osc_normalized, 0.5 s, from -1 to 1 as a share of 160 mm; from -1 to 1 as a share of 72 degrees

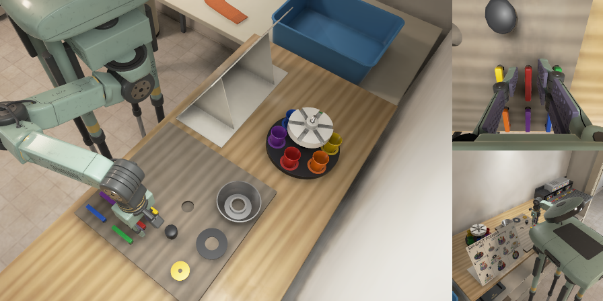R 596 -229 941, 0 0 -100, 21 -98 0, 30. Base. Camera 958 -302 1826, -37 37 -85, 67 74 4

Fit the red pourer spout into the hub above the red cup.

[-0.001, -0.001, -0.109, -0.006, -0.003, 0.000, 0.89, 0.000, 0.000, 0.000]
